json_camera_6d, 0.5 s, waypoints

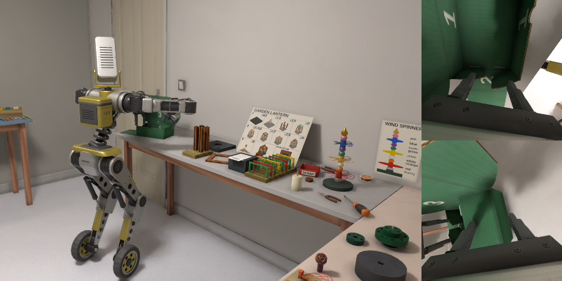R -302 -118 2525, -26 66 70, 80 56 -23, 72. L -520 -127 2610, -5 97 23, -56 16 -81, 70. Base. Camera 620, 4 -97 -25
{"right": {"position": [-0.302, -0.118, 2.525], "rotation": [0.542, -0.498, 0.677, 0.798, 0.558, -0.229], "gripper": 0.072}, "left": {"position": [-0.520, -0.127, 2.610], "rotation": [0.828, 0.165, -0.536, -0.559, 0.163, -0.813], "gripper": 0.070}, "base": [0.000, 0.000, 0.000]}

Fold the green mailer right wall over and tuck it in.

{"right": {"position": [-0.309, -0.108, 2.539], "rotation": [0.519, -0.511, 0.685, 0.826, 0.507, -0.248], "gripper": 0.072}, "left": {"position": [-0.520, -0.112, 2.615], "rotation": [0.829, 0.163, -0.534, -0.557, 0.157, -0.816], "gripper": 0.071}, "base": [0.000, 0.000, 0.000]}
